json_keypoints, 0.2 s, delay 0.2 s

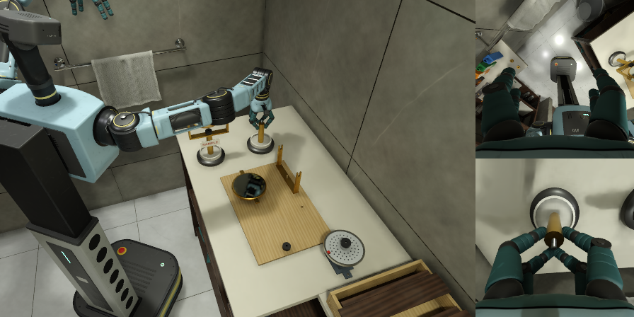R 545 -499 108, 0 -1 -100, -53 85 0, 18, tips 19 -17 130, 19 16 130, -19 3 129, -19 -6 129. L 490 149 514, 0 0 -100, 0 -100 0, 112, tips 19 66 131, 19 -66 131, -19 -66 131, -19 66 131. Base. Camera -524 -781 986, 67 24 -70, 33 -94 -1
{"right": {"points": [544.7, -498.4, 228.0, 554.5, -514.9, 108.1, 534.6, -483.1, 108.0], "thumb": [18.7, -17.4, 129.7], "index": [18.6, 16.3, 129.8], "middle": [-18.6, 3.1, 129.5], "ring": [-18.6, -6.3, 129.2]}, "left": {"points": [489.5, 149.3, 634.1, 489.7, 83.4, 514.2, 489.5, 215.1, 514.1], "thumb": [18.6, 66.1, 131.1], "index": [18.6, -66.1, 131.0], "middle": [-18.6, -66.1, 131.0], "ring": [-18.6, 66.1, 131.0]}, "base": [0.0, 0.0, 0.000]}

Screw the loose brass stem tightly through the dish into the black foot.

{"right": {"points": [545.6, -498.8, 219.2, 551.0, -509.4, 99.3, 539.7, -489.4, 99.2], "thumb": [18.7, 8.6, 117.0], "index": [18.6, -20.5, 106.1], "middle": [-18.6, -29.7, 102.6], "ring": [-18.6, 26.7, 104.2]}, "left": {"points": [491.1, 148.3, 633.8, 491.3, 82.4, 513.9, 491.2, 214.1, 513.8]}, "base": [0.1, -0.1, 0.001]}
